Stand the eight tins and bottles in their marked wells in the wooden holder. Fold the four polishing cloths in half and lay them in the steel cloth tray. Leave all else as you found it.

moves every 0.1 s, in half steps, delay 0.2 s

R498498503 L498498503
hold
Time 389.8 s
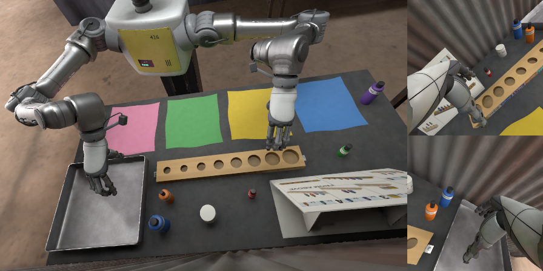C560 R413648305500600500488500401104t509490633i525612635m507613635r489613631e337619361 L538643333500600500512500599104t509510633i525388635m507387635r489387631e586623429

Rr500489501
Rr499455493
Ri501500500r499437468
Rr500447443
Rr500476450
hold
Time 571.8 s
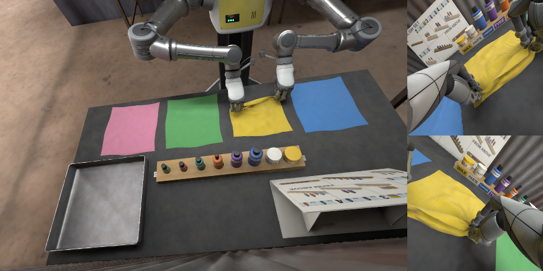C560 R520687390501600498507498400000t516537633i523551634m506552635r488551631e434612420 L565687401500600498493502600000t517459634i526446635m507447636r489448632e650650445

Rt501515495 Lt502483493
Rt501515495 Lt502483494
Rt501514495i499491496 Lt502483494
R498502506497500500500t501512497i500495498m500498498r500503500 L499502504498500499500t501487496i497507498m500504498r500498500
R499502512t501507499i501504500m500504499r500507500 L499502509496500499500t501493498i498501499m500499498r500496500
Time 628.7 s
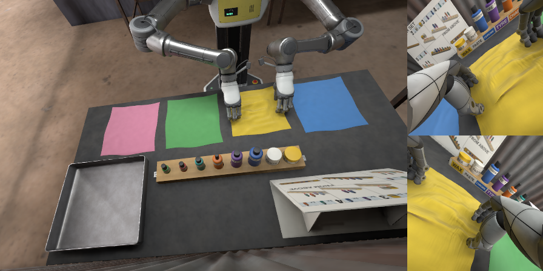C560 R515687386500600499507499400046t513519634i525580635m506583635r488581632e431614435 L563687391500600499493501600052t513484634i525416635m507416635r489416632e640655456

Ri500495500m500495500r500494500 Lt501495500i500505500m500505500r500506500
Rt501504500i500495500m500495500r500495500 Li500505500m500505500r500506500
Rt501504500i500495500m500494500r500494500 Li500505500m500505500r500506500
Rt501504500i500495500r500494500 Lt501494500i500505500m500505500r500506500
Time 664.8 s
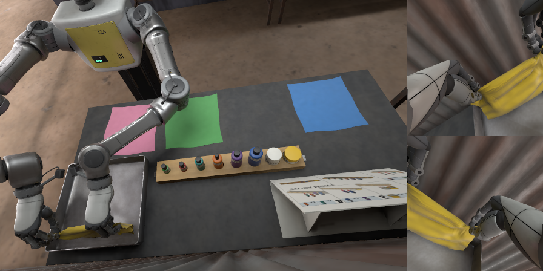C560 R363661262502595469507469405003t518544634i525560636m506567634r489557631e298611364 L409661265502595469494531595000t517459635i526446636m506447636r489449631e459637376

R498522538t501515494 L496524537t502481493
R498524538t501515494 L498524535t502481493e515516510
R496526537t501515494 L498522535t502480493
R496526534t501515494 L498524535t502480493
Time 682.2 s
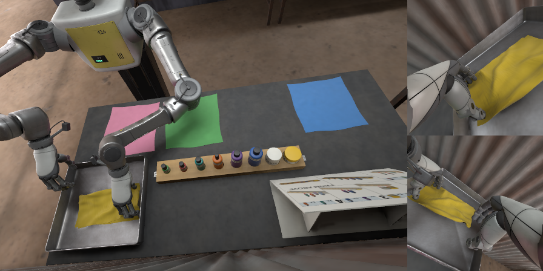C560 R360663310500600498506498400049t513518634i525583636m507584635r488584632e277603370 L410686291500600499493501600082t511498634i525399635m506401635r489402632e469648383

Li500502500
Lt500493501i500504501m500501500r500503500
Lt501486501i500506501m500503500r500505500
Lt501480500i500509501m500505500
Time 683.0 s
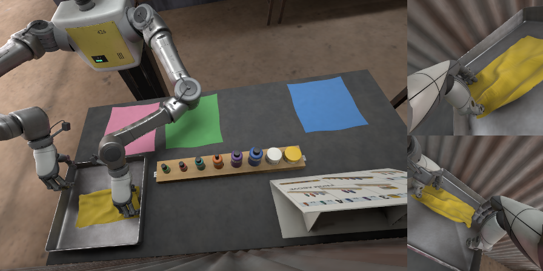C560 R360663310500600498506498400049t513518634i525583636m507584635r488584632e277603370 L410686292500600499493501600061t513484635i525408636m506405635r489405632e469648383

Lt499500500i500503500m500506501r500509500
Li500503500m500504500r500507500
Lm500503500r500505500
Li500502500m500503500r500504500
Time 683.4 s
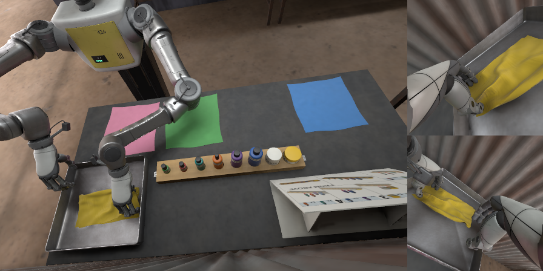C560 R360663310500600498506498400049t513518634i525583636m507584635r488584632e277603370 L410686292500600499493501600054t513482634i524412635m506413635r489415632e469648383

hold
L499496502m500501500r500500499
L499490502t500502500i500499500m500498500r500496500
L500484503t499503500i500498500m500497500r500493500
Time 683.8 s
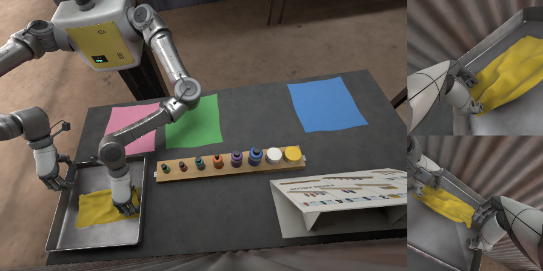C560 R360663310500600498506498400049t513518634i525583636m507584635r488584632e277603370 L410686292500600499493501600051t513482634i524414636m506416635r489419632e469648383

L500480503m500497500r500494500
L500476500t500502500
L500474497
L499478494t500501500
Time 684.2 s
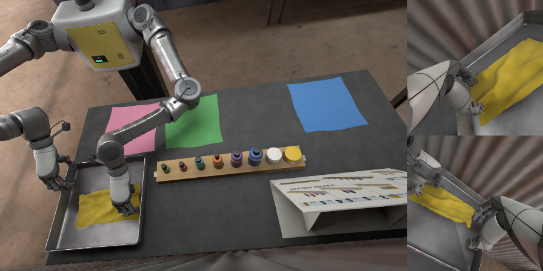C560 R360663310500600498506498400049t513518634i525583636m507584635r488584632e277603370 L410683291500600498493502600056t513485634i524413636m506413635r489413631e469647383

L499484492
L500488493
hold
hold
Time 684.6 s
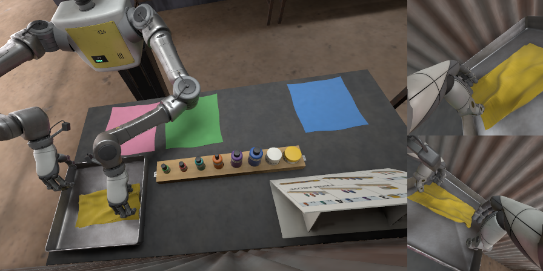C560 R360663310500600498506498400049t513518634i525583636m507584635r488584632e277603370 L410679290500600499493501600057t513486634i524413636m506413635r489412631e468645382

hold
L500500507t500499500i500501500m500501500r500501500
L500500510t500498500i500502500m500502500r500502500
L501500513t500497500m500501500
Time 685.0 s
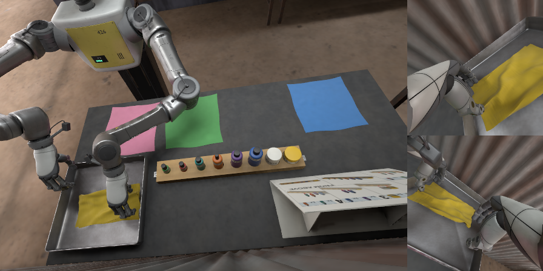C560 R360663310500600498506498400049t513518634i525583636m507584635r488584632e277603370 L410679289500600498493502600057t513486634i524413636m506413635r489412631e468644382

L501500516t501491499i500504500m500502500r500503500
L499502519t500498500i500502500m500502500r500502500
L499502519t500495500i500504500
L500502517497500500500t500503500i501500500
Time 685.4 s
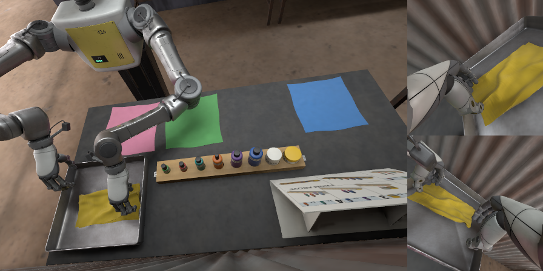C560 R360663310500600498506498400049t513518634i525583636m507584635r488584632e277603370 L410679292500600498493502600049t514480634i524416636m506415635r489415631e469645383

L501504516
L501510513i500499500
L500514507t500501500
L499514504
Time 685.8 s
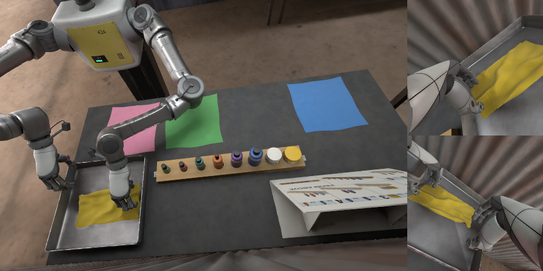C560 R360663310500600498506498400049t513518634i525583636m507584635r488584632e277603370 L411681295500600497493503600049t513482634i525417636m506416635r489415631e472647384

L499514502e495500497
L499512502
L500510503
L500508503
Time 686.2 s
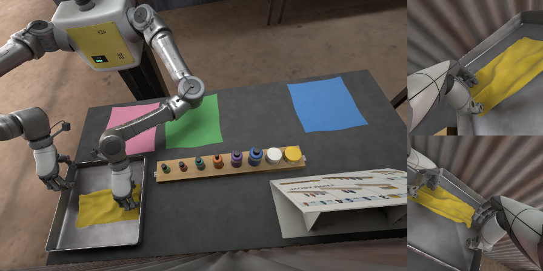C560 R360663310500600498506498400049t513518634i525583636m507584635r488584632e277603370 L410684295500600497493503600050t513482634i525416636m506416635r489415631e472648385

L499506502
L499504502
L500502503
hold
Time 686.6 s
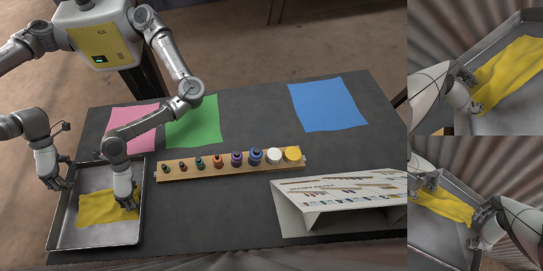C560 R360663310500600498506498400049t513518634i525583636m507584635r488584632e277603370 L410686296500600497493503600050t513482634i525416636m506416635r489415631e472649385

hold
Lt500502501i500498500m500498500r500498500
L499502502t500503501
hold
Lt499505500i500497500m500498500r500497500
Lt499506500m500498500r500498500
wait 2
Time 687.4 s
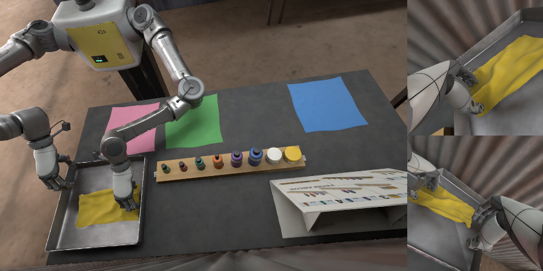C560 R360663310500600498506498400049t513518634i525583636m507584635r488584632e277603370 L410686295500600497493503600053t513483634i525414636m506414635r489413631e472649385

Lt499506500i500498500m500497500r500498500
hold
Lt499505499i500498500m500498500r500498500
Lt499505499i500497500m500498500r500497500
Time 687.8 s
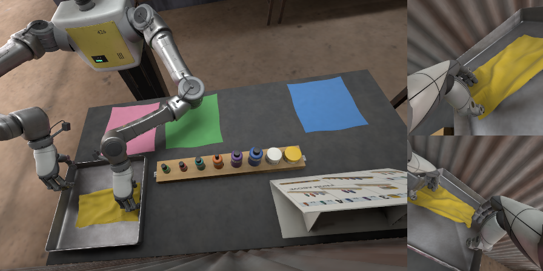C560 R360663310500600498506498400049t513518634i525583636m507584635r488584632e277603370 L410686295500600497493503600060t512488634i525412636m506412635r489411631e472649385

Lm500498500
Li500498500m500497500
Lt499504500i500497500m500496500r500497500
Lm500495500
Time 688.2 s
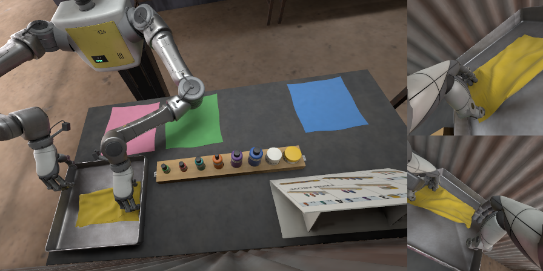C560 R360663310500600498506498400049t513518634i525583636m507584635r488584632e277603370 L410686295500600497493503600068t512492633i525408636m506409635r489408631e472649385

Lm500497500
Lt499503500i500498500r500498500
Lt499504500i500498500m500499500r500498500
Li500498500m500498500r500498500
Lt499504500i500497500m500496500r500497500
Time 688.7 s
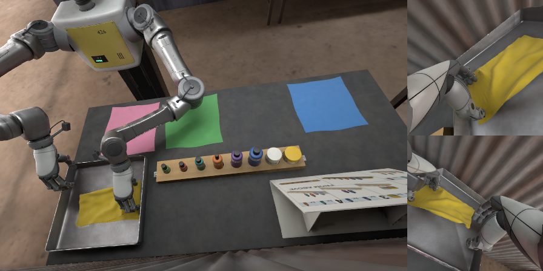C560 R360663310500600498506498400049t513518634i525583636m507584635r488584632e277603370 L410686295500600497493503600074t511495633i525406636m506405635r489405631e472649385

Lm500497500
hold
Lt500503500i500497500m500498500r500497500
Lm500498500
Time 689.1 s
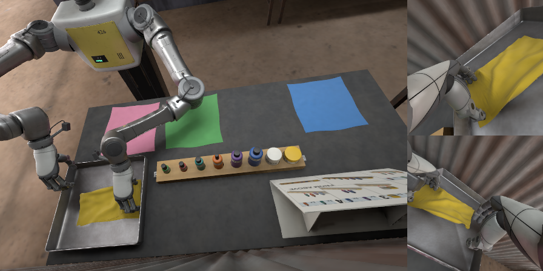C560 R360663310500600498506498400049t513518634i525583636m507584635r488584632e277603370 L410686295500600497493503600082t510499634i525402636m506402635r488401631e472649385

hold
hold
Lt500499500
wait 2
L501502498t500499501
L502500494t500498501
L501500488
L501502484t500495500i500501500m500501500r500503500
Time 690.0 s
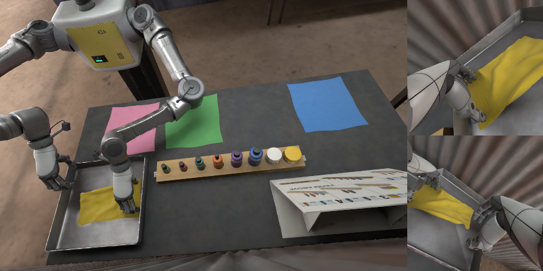C560 R360663310500600498506498400049t513518634i525583636m507584635r488584632e277603370 L410686295500600498493502600086t510502634i525400636m506400635r488399631e472649385

L503502482t500490500i500504500m500503500r500506500
L503500482t501484501i499508501m500505500
L500500483t500499500i500498500m500498500r500497500
L501502481t499505499
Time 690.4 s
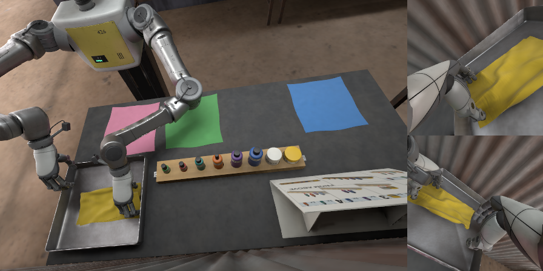C560 R360663310500600498506498400049t513518634i525583636m507584635r488584632e277603370 L411686292500600498493502600082t511499634i525401636m506401635r488402631e470648384

L503502482t499508499
L503502482t499505499
L503500482
L500500486t500499500
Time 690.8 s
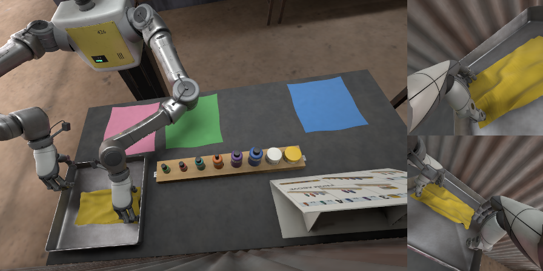C560 R360663310500600498506498400049t513518634i525583636m507584635r488584632e277603370 L411686287500600498493502600085t510500633i525399636m506399635r488399631e467647382

L500498490
L501496496t500498501
L501488498t500498501
L502478501t500497501
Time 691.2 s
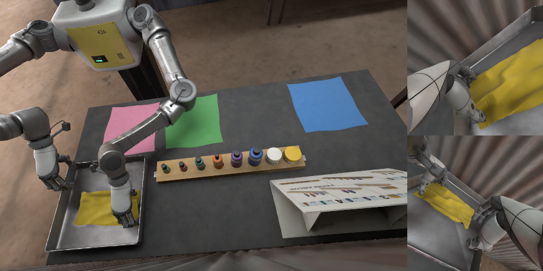C560 R360663310500600498506498400049t513518634i525583636m507584635r488584632e277603370 L411686284500600498493502600086t510501633i525399636m506399635r488399631e465647381

L500472503
L499468504t500499500
L496462512
L493458524
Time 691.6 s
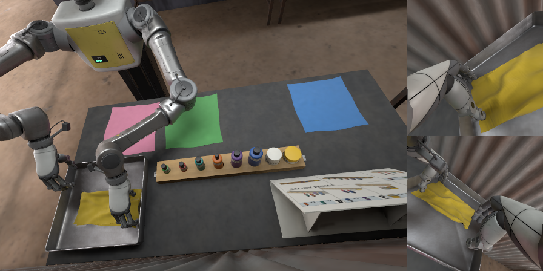C560 R360663310500600498506498400049t513518634i525583636m507584635r488584632e277603370 L411682284500600497493503600083t511499634i525399636m506399635r488399631e465645381

L489456536e511478498
L487454542503500500500
L488452545
L486452544
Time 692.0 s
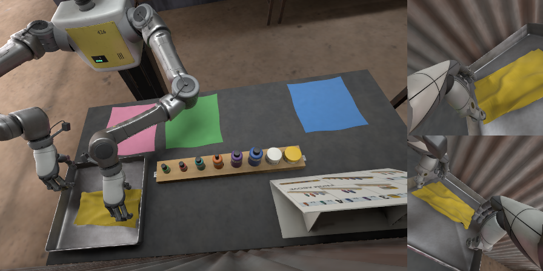C560 R360663310500600498506498400049t513518634i525583636m507584635r488584632e277603370 L410673289500600497493503600083t511498634i525399636m506399635r488399631e468642381

L489460536
L492472526
L497486515
hold
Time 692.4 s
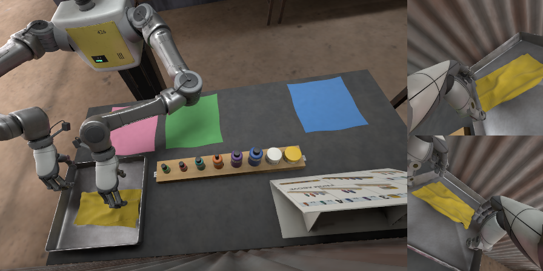C560 R360663310500600498506498400049t513518634i525583636m507584635r488584632e277603370 L407665297500600497493503600083t511498634i525399636m506399635r488399631e471638381

hold
hold
B499500500
B493502500
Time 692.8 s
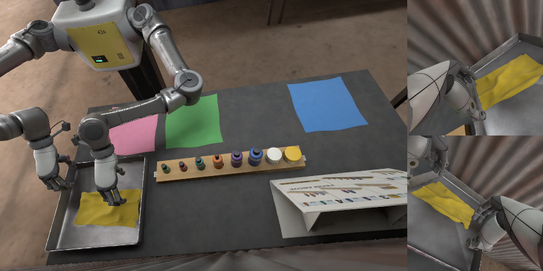C560 R360663310500600498506498400049t513518634i525583636m507584635r488584632e277603370 L407664298500600498493502600083t511498634i525399636m506399635r488399631e471637382

B481507501
B468511502
B457515503
B448518504
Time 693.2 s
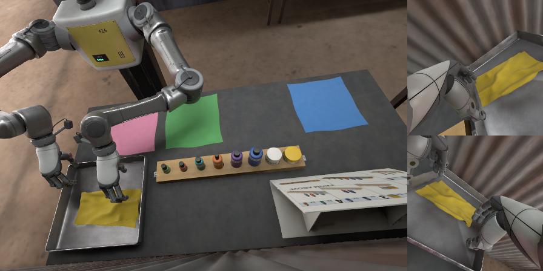C560 R361664314500600499506499400049t513518634i525583636m507584635r488584632e278603374 L409665303501600499493501600083t511498634i525399636m506399635r488399631e472637385

B443519504
L500500500 B443519504
B446519504
B451517503
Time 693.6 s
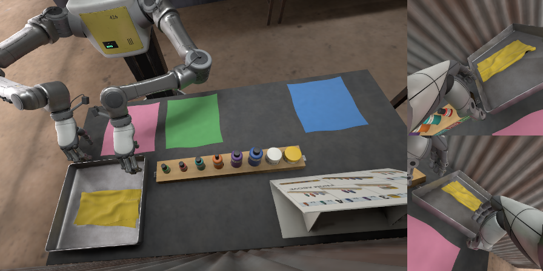C560 R370663339500600498508498400049t513518634i525583636m507584635r488584632e286603395 L418664328500600498492502600083t511498634i525399636m506399635r488399631e480637408

B460514503
B472509502
B485505501
hold
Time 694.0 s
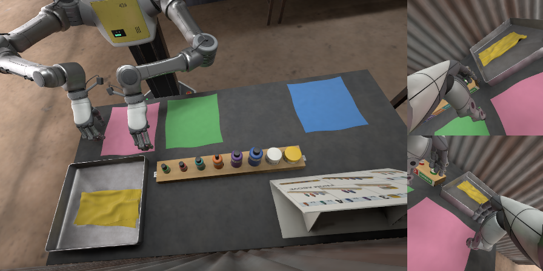C560 R377663359500600498509498400049t513518634i525583636m507584635r488584632e293603415 L425663348500600498491502600083t511498634i525399636m506399635r488399631e486637431

hold
hold
hold
hold
